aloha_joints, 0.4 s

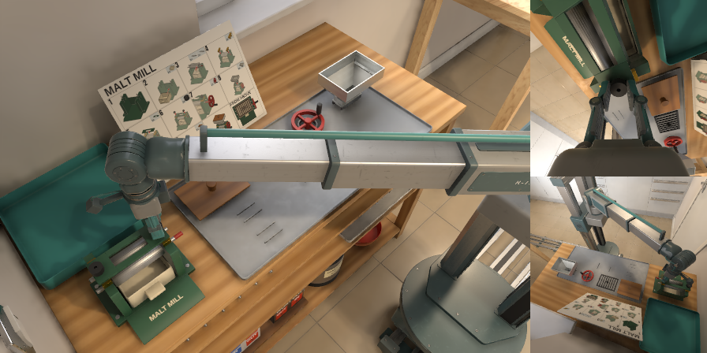R joints 37 97 227 227 0 -97 165, 775 -546 163, 0 0 -100, -38 -93 0, 27. Torso joints 615. Base. Camera 909 -20 970, -39 -46 -79, -76 65 -1
[0.644, 1.686, 0.227, 0.227, -0.004, -1.685, 2.883, 0.28, 0.615, 0.000, 0.000, 0.000]

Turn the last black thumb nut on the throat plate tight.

[0.647, 1.687, 0.227, 0.227, 0.005, -1.685, 2.679, 0.38, 0.616, 0.000, 0.000, 0.000]
